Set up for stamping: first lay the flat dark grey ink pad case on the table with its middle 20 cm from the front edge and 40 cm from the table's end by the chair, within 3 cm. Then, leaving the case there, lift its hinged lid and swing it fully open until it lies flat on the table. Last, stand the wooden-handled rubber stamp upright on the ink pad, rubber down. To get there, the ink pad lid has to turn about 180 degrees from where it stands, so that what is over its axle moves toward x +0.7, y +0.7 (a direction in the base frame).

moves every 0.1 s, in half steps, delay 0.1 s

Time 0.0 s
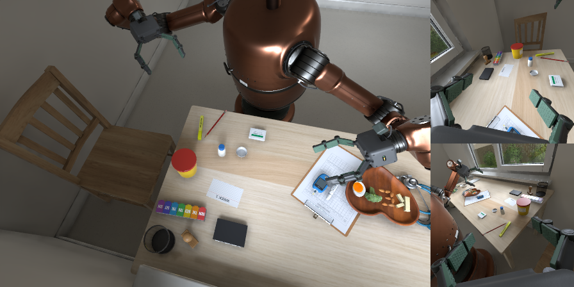C562 R449650415552550431422496438138e422680520 L574660315413547487510544589138e661688380

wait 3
Re506498503 Le499498503
R500502500
Re513492507 Le501494506
Re514492509 L500502500e500494509
Re517488511 Le500492509
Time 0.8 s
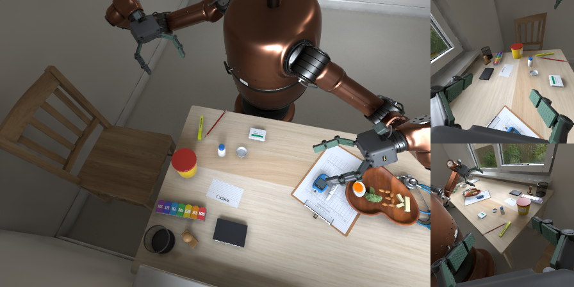C562 R449650415552550431422495438138e423680520 L574660315413547487510544589138e661688380

Re520486512 Le499490512
Re523484513 Le499488512
Re525482514 Le498486514
Re525482514 Le498486514
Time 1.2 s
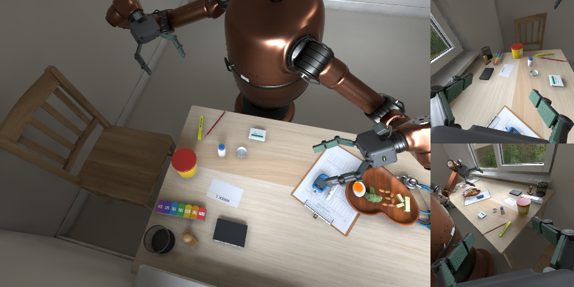C562 R449650415552550431422496438138e426678522 L574660315413547487510544589138e661686382

Re528478515 Le498484517
Re529476517 Le498482517
Re532474517 L501502502e497480520
Re532472517 L501502502e495478521
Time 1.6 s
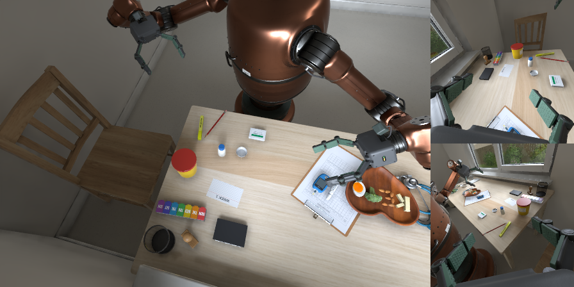C562 R449650415552550431422496438138e430674524 L574660315413547487510544589138e660684384

Re533472516 Le495478521
Re533470516 Le493476522
Re532468515 Le493474522
Re532468515 Le493474522
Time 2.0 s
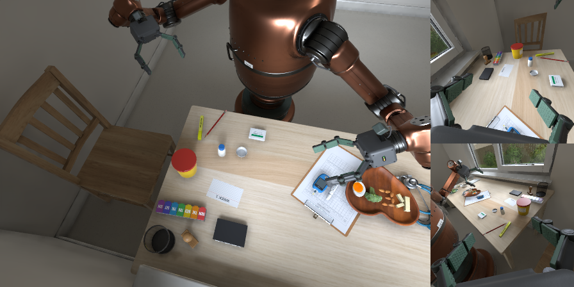C562 R449650415552549431422496438138e436670527 L574660315413547487510544589138e659681388

Re530468514 Le493472522
Re530468514 Le493472522
Re529466512 Le491472522
Re529466512 Le491470522
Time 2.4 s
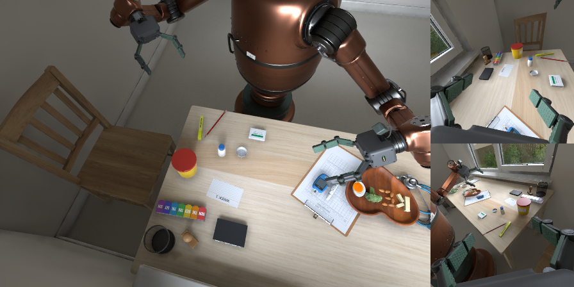C562 R449650415552550431422496438138e441665529 L574660315413547487510544589138e658677391

Re529466512 Le490470521
Re528466510 Le490470521
Re528466510 Le490470521
Re527466509 Le489468522
